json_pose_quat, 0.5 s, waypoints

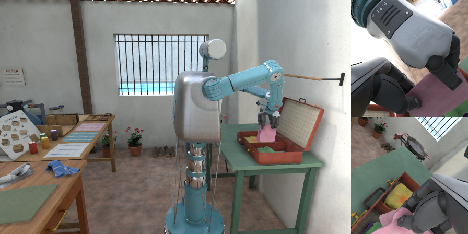R 445 -3 229, 0 0 -100, -2 100 0, 5, tips 15 28 125, 22 48 125, 6 50 126. L 524 -15 228, 0 -1 -100, -1 100 -1, 5, tips 15 -31 125, 21 -51 126, 5 -51 126. Base. Camera -255 -1314 682, 8 96 -27, 100 -8 0
{"right": {"position": [0.445, -0.003, 0.229], "rotation": [0.001, 0.008, -1.000, -0.002], "gripper": 0.005, "thumb": [0.015, 0.028, 0.125], "index": [0.022, 0.048, 0.125], "middle": [0.006, 0.050, 0.126]}, "left": {"position": [0.524, -0.015, 0.228], "rotation": [0.001, -0.007, 1.000, -0.003], "gripper": 0.005, "thumb": [0.015, -0.031, 0.125], "index": [0.021, -0.051, 0.126], "middle": [0.005, -0.051, 0.126]}, "base": [0.000, 0.000, 0.000]}

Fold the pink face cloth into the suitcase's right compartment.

{"right": {"position": [0.445, -0.003, 0.228], "rotation": [0.002, 0.009, -1.000, -0.002], "gripper": 0.000, "thumb": [0.018, 0.059, 0.113], "index": [0.019, 0.030, 0.116], "middle": [0.005, 0.038, 0.120]}, "left": {"position": [0.524, -0.014, 0.228], "gripper": 0.000, "thumb": [0.018, -0.064, 0.112], "index": [0.019, -0.031, 0.116], "middle": [0.005, -0.040, 0.120]}, "base": [-0.001, -0.090, 0.002]}
